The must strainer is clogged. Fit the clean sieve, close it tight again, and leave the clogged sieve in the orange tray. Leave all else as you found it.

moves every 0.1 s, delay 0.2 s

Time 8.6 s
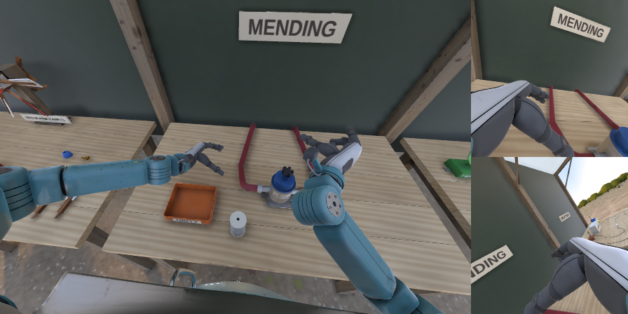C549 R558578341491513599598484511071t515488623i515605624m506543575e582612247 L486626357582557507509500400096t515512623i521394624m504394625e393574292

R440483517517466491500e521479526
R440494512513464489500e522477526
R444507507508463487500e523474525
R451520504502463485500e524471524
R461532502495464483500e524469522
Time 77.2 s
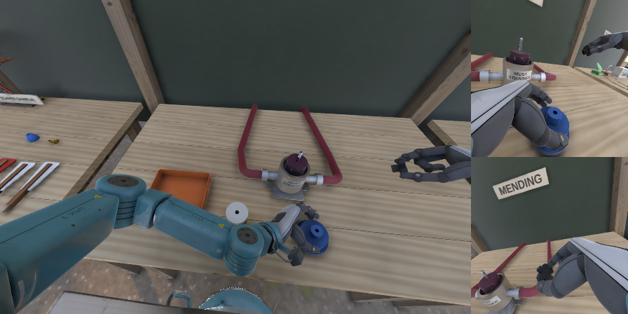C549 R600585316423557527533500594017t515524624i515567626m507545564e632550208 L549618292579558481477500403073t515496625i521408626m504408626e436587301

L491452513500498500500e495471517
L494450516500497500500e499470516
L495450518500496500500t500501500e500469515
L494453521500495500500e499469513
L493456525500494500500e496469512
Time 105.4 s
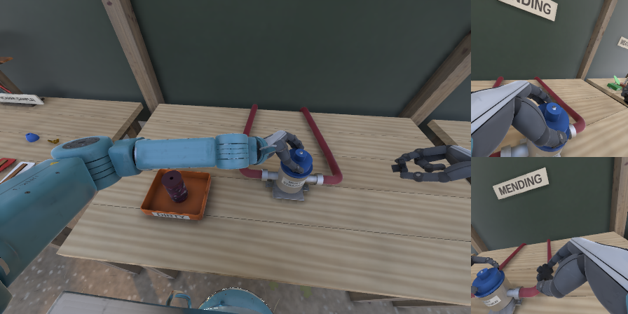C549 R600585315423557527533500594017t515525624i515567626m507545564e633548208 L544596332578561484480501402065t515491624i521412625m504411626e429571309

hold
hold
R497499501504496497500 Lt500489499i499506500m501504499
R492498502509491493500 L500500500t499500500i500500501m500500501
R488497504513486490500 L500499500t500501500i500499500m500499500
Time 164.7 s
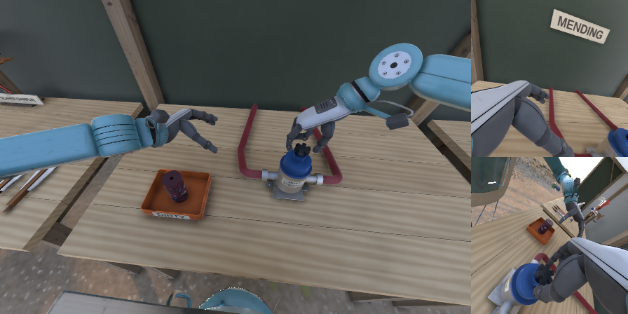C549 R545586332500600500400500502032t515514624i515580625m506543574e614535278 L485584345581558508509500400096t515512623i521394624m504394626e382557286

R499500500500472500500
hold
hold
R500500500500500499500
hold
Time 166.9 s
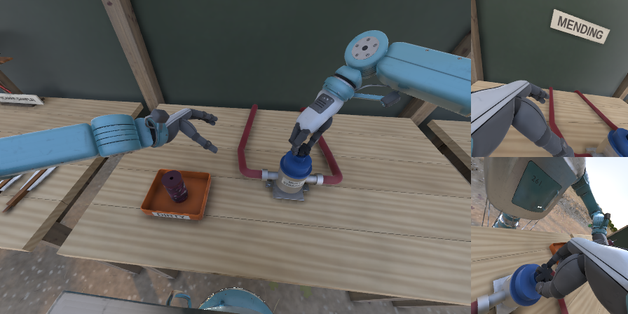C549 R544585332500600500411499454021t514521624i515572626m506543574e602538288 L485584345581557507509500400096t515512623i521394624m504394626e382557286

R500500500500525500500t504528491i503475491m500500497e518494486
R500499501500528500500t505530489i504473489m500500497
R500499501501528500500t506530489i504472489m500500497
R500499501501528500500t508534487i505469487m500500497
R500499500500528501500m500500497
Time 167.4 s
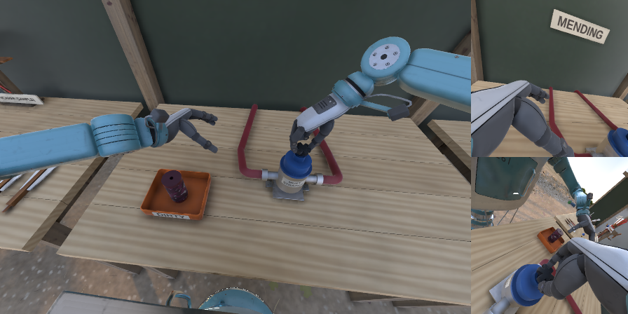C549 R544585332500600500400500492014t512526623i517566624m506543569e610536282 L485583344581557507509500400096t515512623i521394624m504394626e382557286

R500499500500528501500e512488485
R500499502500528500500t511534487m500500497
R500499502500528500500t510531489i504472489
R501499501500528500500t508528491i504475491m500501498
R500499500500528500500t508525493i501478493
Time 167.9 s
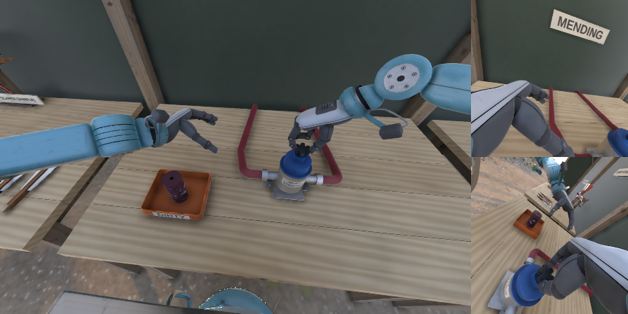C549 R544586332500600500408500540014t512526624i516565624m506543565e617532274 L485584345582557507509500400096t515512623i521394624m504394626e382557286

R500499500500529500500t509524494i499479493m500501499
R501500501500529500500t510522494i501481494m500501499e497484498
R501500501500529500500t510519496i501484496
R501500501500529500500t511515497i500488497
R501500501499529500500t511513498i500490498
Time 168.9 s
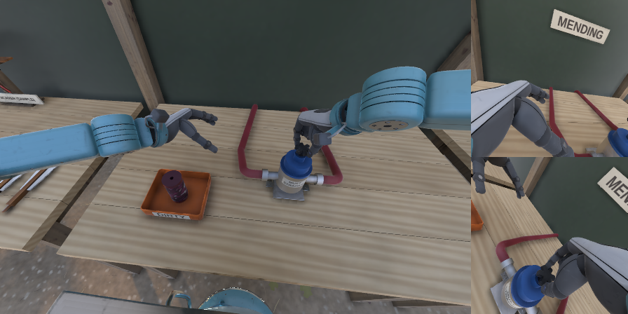C549 R544585332500600501480499598015t504525623i517566625m506545563e614522275 L485583344582557507509500400096t515512623i521394624m504394626e382557286

R504500500499513499500t515509500i498495499
R504500500499513499500t515508500
R504500500500512499500t515507500i498496499m500500501e491495506
R504500500499509499500t514506501i498497499m500500502
Rt514505501m500500503
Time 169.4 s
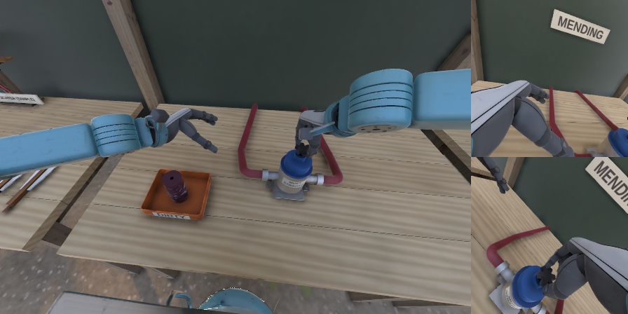C549 R544585332499600501498499600015t501525623i518565626m506544566e611521277 L485583344582557507509500400096t515512623i521394624m504394626e382557286

Rm500500503
Ri497498499m500500503
Rt515505501
Rm500500502
hold
Rt515506501i497497499
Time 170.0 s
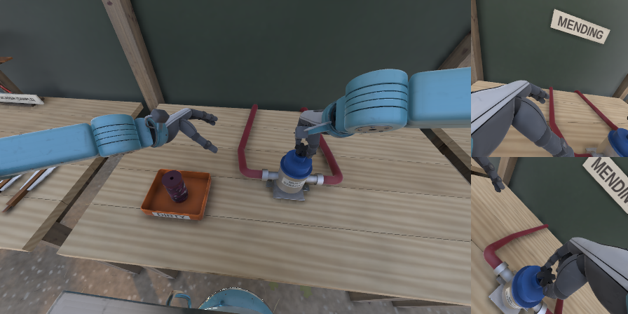C549 R543585332499600501501499600015t500524623i518565626m506544571e610520278 L485584344582557507509500400096t515512623i521394624m504394626e382557286

Ri497496499m500500499
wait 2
Ri497497499m500500499
Rt514505501i498498500
Rt513497501i497506500m500500501
R504499500t514487501i498517500m500500503
R504499500t514484501i497520499m500500504
R505494501t507488500i497520499
R502486500i497510499
R505477498501502503500t501498500i499502500
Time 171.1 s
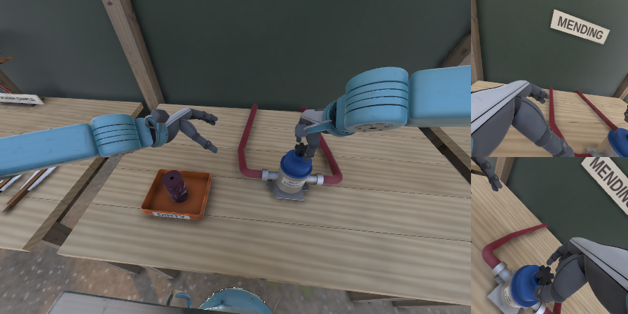C549 R544584332500600501504499600040t514509624i516585625m506544574e609520278 L485584344581558507509500400096t515512623i521394624m504394626e382557286

R517472495504505508500
R531476491506507515500
R542484489508510521500e548523442
R548492488508511525500e546533431
R551495489508511526500e537538426
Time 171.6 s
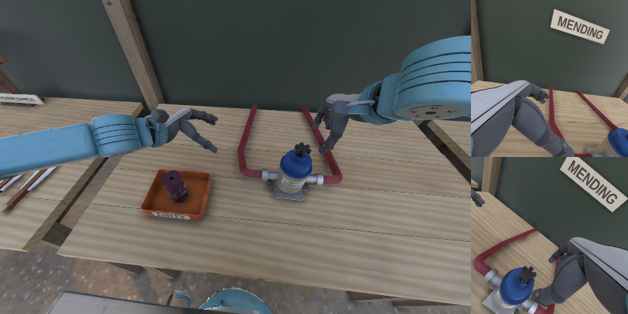C549 R553573330485599508512494599043t515507624i515587625m506544574e618520268 L485584345582557507509500400096t515512623i521394624m504394626e382557286

R551495489507511527500e526538425
R549495487506511527500
R546496485505510526500
R543497486505508525500
R538497490504507521500
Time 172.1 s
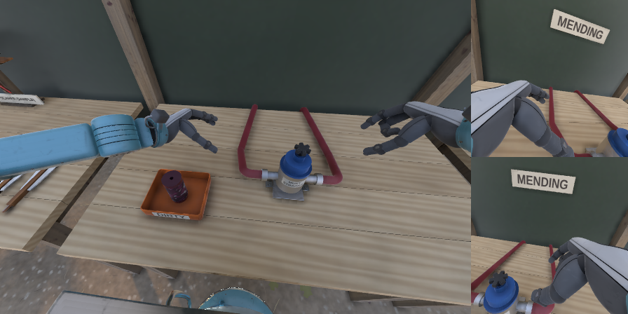C549 R577569324445579527535493593043t515507624i515587625m506544574e635538231 L485584345582557507509500400096t515512623i521394624m504394626e382557286

R529498494503506516500
R518499496502504510500
hold
R501500500500500501500
hold
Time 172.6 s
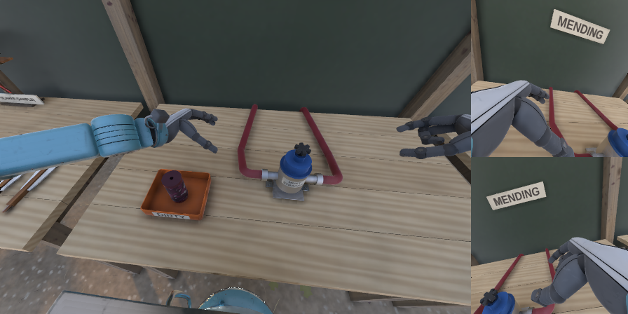C549 R591567320428558538546499589043t515507624i515587625m506544574e633547210 L485584345581557507509500400096t515512623i521394624m504394626e382557286

R500500500
hold
hold
hold
hold
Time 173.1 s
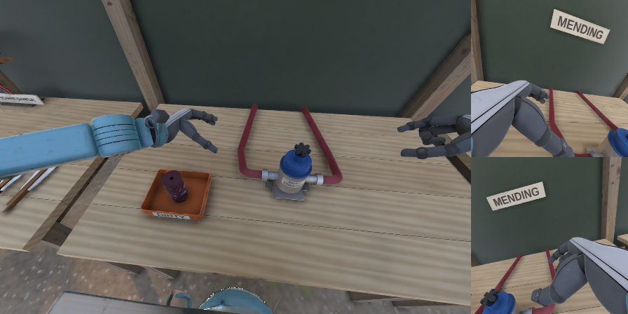C549 R591567320428558538546499589043t515507624i515587625m506544574e633547210 L485584345581557507509500400096t515512623i521394624m504394626e382557286

hold
hold
hold
hold
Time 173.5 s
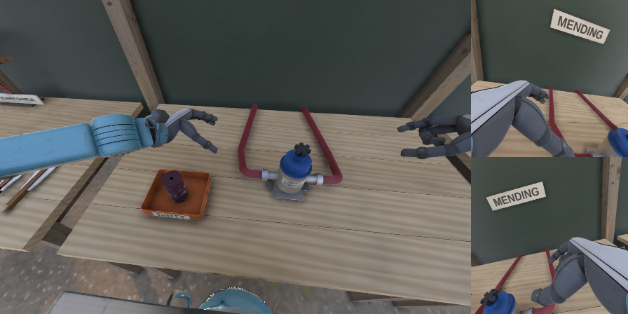C549 R591567320428558538546499589043t515507624i515587625m506544574e633547210 L485584345581557507509500400096t515512623i521394624m504394626e382557286

hold
hold
hold
hold
hold
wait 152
done
